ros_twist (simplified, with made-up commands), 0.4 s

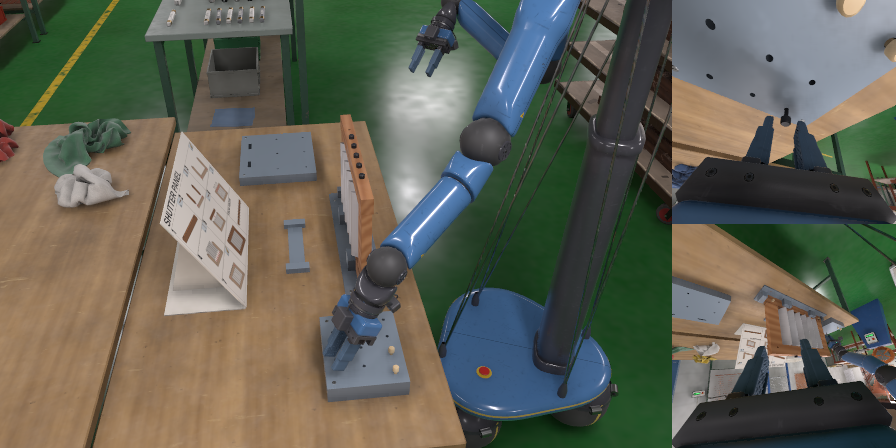R 403 -163 341, 25 69 -68, -94 34 0, 45. L 384 710 74, 36 34 -87, -69 72 0, 30. Base. Camera 121 1463 982, 26 -77 -59, -95 -31 -2

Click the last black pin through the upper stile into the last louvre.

right_twist: {linear: {x: 0.000, y: 0.000, z: 0.000}, angular: {x: 0.00, y: 0.00, z: 0.00}}
right_gripper: {position: 0.045}
left_twist: {linear: {x: 0.000, y: 0.000, z: 0.000}, angular: {x: 0.00, y: 0.00, z: 0.00}}
left_gripper: {position: 0.000}
cmd_vel: {linear: {x: 0.000, y: 0.000}, angular: {z: 0.000}}
